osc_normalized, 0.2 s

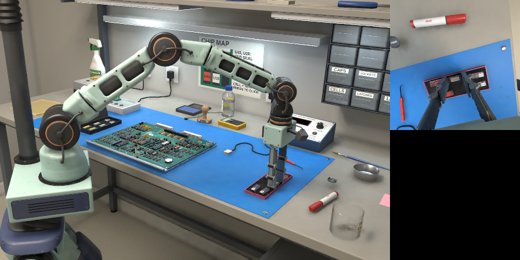R 648 -119 32, 1 0 -100, -80 -59 -1, 40. Base. Camera 84 -1146 617, 26 90 -35, 96 -28 1

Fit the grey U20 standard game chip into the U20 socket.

[-0.003, -0.003, 0.000, 0.000, 0.000, 0.000, 0.55, 0.000, 0.000, 0.000]
